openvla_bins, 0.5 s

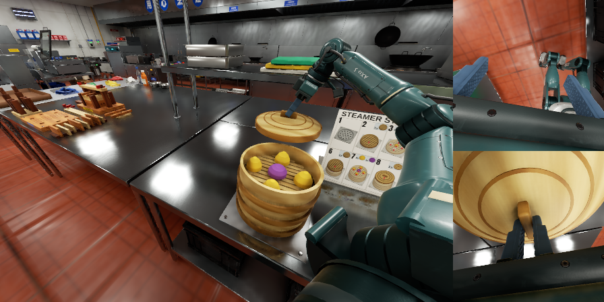R 239 -147 589, -35 65 68, -48 50 -72, 14. L -523 69 33, 0 83 56, 85 -30 44, 110. Base. Head -32 34. Camera 1284, 0 -83 -56

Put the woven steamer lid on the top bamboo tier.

95 172 57 127 127 128 0 128 128 128 128 128 128 255 128 128 128 128 128
